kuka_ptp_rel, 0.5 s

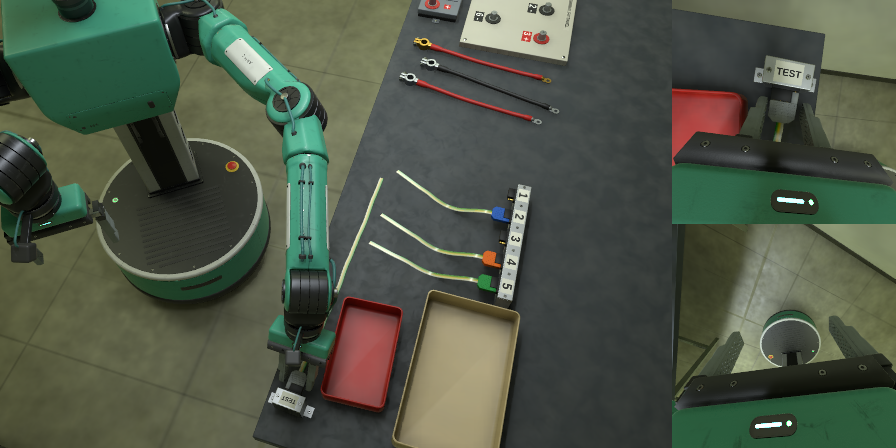R joints 132 10 -116 60 -46 97 -136, 650 -55 1126, 0 0 -100, 0 -100 0, 110. L joints 98 20 -110 39 119 -59 -25, 891 217 856, 37 -29 -88, -62 -78 -1, 42. Torso joints 456. Camera 1211 228 1923, -49 13 -86, 32 95 -4

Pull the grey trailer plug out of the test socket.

R: PTP_REL {A1 0.09, A2 0.09, A3 0.02, A4 0.18, A5 0.01, A6 -0.03, A7 0.08}
L: PTP_REL {A1 0.03, A2 0.08, A3 0.19, A4 0.11, A5 -0.04, A6 -0.08, A7 -0.32}
L: GRIP(0.2)
